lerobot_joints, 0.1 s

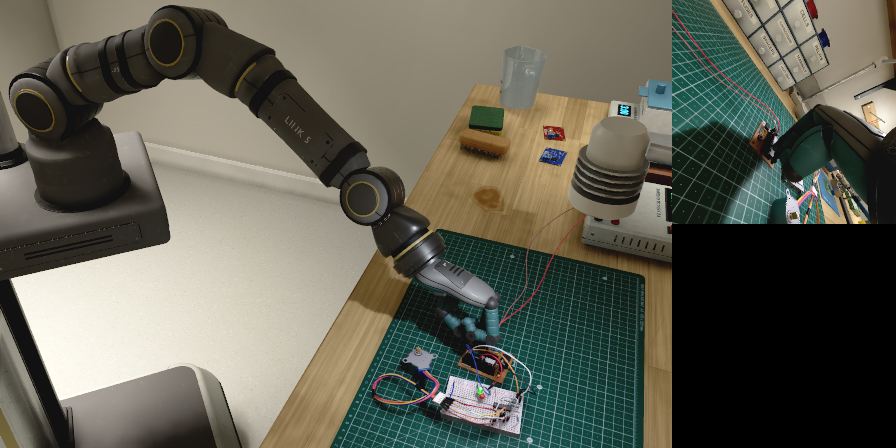R joints 39 59 -22 64 -5 7 14, 459 -546 25, 1 -35 -94, 57 -77 29, 0, tips 18 37 68, 14 40 105, 5 37 63. Torso joints 515. Camera 117 -951 559, 31 76 -58, 93 -38 0
{"j1.pos": 38.8, "j2.pos": 58.9, "j3.pos": -21.9, "j4.pos": 63.6, "j5.pos": -4.5, "j6.pos": 6.8, "j7.pos": 14.0, "grip.pos": 0, "thumb_x.pos": 17.9, "thumb_y.pos": 36.9, "thumb_z.pos": 67.7, "index_x.pos": 14.4, "index_y.pos": 40.3, "index_z.pos": 104.6, "middle_x.pos": 5.1, "middle_y.pos": 36.7, "middle_z.pos": 62.6, "t1.pos": 515.2}

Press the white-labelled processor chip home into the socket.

{"j1.pos": 38.9, "j2.pos": 58.9, "j3.pos": -21.8, "j4.pos": 63.5, "j5.pos": -4.6, "j6.pos": 7.1, "j7.pos": 13.9, "grip.pos": 0, "thumb_x.pos": 17.9, "thumb_y.pos": 36.8, "thumb_z.pos": 67.6, "index_x.pos": 14.2, "index_y.pos": 39.5, "index_z.pos": 104.9, "middle_x.pos": 5.1, "middle_y.pos": 36.8, "middle_z.pos": 62.6, "t1.pos": 515.0}
